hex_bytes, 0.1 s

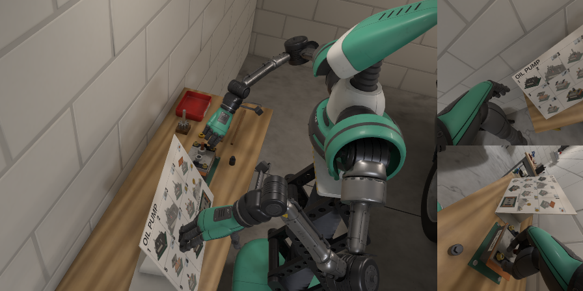R 88 1030 1152, -30 95 9, -29 0 -96, 10, tips 15 29 125, 16 64 126, 6 43 74, -10 40 66, -21 39 60. L 68 790 554, 0 100 0, 100 0 -9, 96, tips 15 12 123, 21 -106 124, 4 -106 125, -13 -107 122, -28 -104 102. Base. Camera 1132, 7 67 74, 99 -11 0

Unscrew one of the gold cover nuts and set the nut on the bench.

8087FC8147FC7FF7F2E63800800800800800800800800800800800800800800800800800800800800800000800800800800800800800800800800800800800800800800800800
